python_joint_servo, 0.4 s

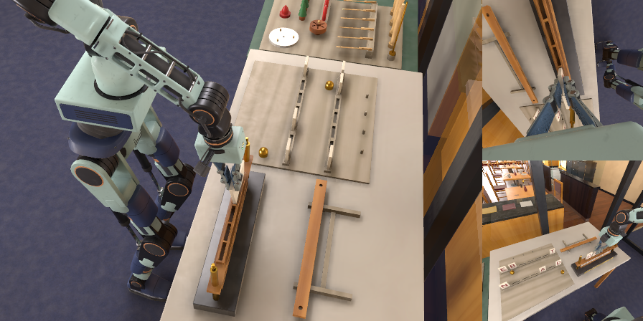R joints 91 38 66 119 -38 46 -95, 389 -233 176, 14 9 -99, -99 -1 -14, 7. Torso joints 414. Base. Camera 565 -934 1145, -14 62 -77, 98 22 0
arm.servo_j([1.593, 0.672, 1.153, 2.074, -0.660, 0.795, -1.665])
arm.gripper.move(0.007)
torso.move(0.414)
base.move(0.000, 0.000, 0.000)

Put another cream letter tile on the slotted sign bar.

arm.servo_j([1.564, 0.669, 1.130, 2.064, -0.673, 0.808, -1.650])
arm.gripper.move(0.000)
